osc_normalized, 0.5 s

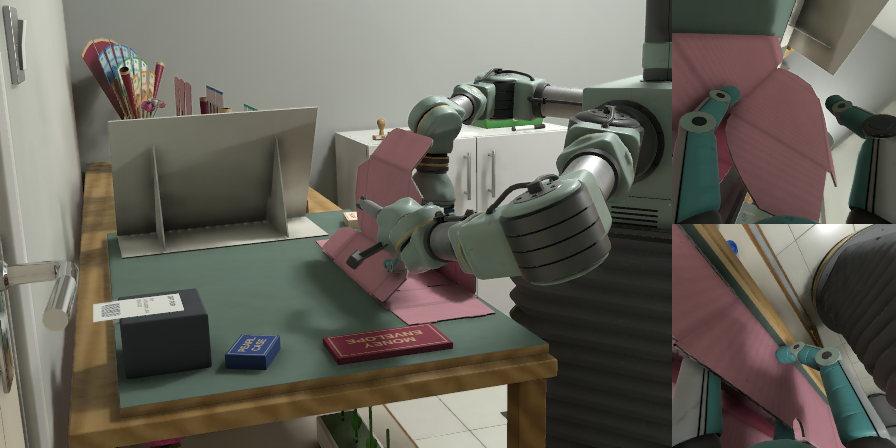R 400 94 30, 3 10 -99, -98 19 -1, 29, tips 0 -34 145, 0 -2 137, -27 16 148. L 355 265 127, 67 -73 -13, 66 50 56, 86, tips 0 60 147, 61 -27 150, -22 -14 147. Base. Camera -364 1387 439, 58 -78 -23, -81 -59 -4

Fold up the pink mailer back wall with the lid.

[0.000, 0.000, 0.000, 0.000, 0.000, 0.000, 0.62, 0.000, 0.000, 0.000, 0.000, 0.000, 0.000, 0.000, 0.000, 0.000, 0.092, 0.123, 0.142, 0.003, -0.007, 0.006, -0.32, 0.000, 0.000, 0.000, 0.002, 0.008, 0.001, -0.008, 0.001, 0.003, 0.000, 0.000, 0.000]
